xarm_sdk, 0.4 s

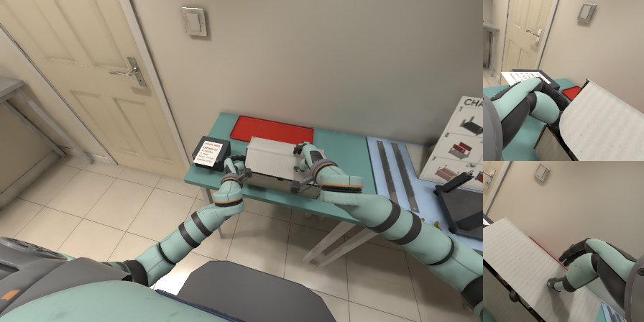R 482 -35 168, 39 30 -87, 88 16 45, 38, tips 14 13 105, 17 64 105, 3 64 105. L 493 132 105, 83 -43 -36, -46 -89 0, 1, tips 11 -28 104, 15 -42 105, 4 -42 103. Base. Head 16 49. Camera 87 21 615, 60 18 -78, 28 -96 -1
right.set_servo_cartesian([482.2, -35.2, 167.8, 152.6, -11.6, 106.4])
right.set_gripper_position(398)
right.move_thumb(13.9, 13.5, 104.8)
right.move_index(17.4, 63.7, 105.2)
right.move_middle(3.1, 63.9, 104.9)
left.set_servo_cartesian([493.3, 131.9, 105.0, 179.8, -69.0, -27.1])
left.set_gripper_position(11)
left.move_thumb(10.6, -28.4, 104.1)
left.move_index(15.1, -42.4, 105.3)
left.move_middle(3.8, -41.6, 103.1)
base.move(0.0, 0.0, 0.0)
head.move(16.1, 48.9)

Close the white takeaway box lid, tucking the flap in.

right.set_servo_cartesian([483.2, -35.8, 164.6, 152.3, -11.7, 106.3])
right.set_gripper_position(408)
right.move_thumb(10.1, 12.2, 104.7)
right.move_index(17.3, 63.4, 105.2)
right.move_middle(3.2, 63.7, 105.0)
left.set_servo_cartesian([477.6, 135.8, 106.7, 179.8, -69.0, -27.0])
left.set_gripper_position(75)
left.move_thumb(10.2, -25.0, 103.5)
left.move_index(14.6, -46.2, 104.5)
left.move_middle(3.9, -44.5, 103.1)
